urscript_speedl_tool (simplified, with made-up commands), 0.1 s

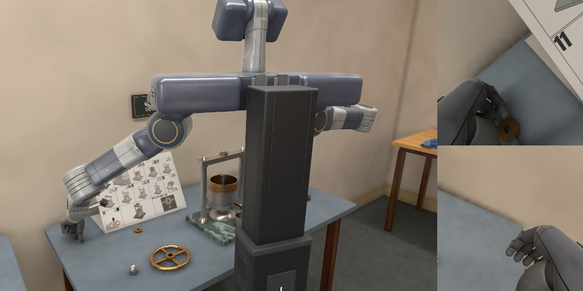R 300 386 1513, -1 100 0, -35 0 94, 54, tips 15 12 124, 21 81 125, 4 81 125, -13 82 122, -27 84 110. L -552 745 1169, -1 100 0, 62 0 -78, 17, tips 17 -21 107, 18 -64 107, 6 -43 68, -10 -40 60, -21 -40 54. Base. Camera 740, 1 28 96, 100 -2 0

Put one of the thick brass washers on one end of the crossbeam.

right: speedl(in_tool([0.000, 0.000, 0.000, 0.00, 0.00, 0.00]), a=5)
right: rq_move(112)
right: set_thumb([0.000, 0.000, 0.000])
right: set_index([0.000, 0.000, 0.000])
right: set_middle([0.000, 0.000, 0.000])
right: set_ring([0.000, 0.000, 0.000])
right: set_little([0.000, 0.000, 0.000])
left: speedl(in_tool([0.000, 0.000, 0.000, 0.00, 0.00, 0.00]), a=5)
left: rq_move(248)
left: set_thumb([0.000, 0.000, 0.000])
left: set_index([0.000, 0.000, 0.000])
left: set_middle([0.000, 0.000, -0.018])
left: set_ring([0.001, -0.010, -0.006])
left: set_little([-0.006, -0.008, -0.021])
set_base([0.000, 0.000, 0.00])
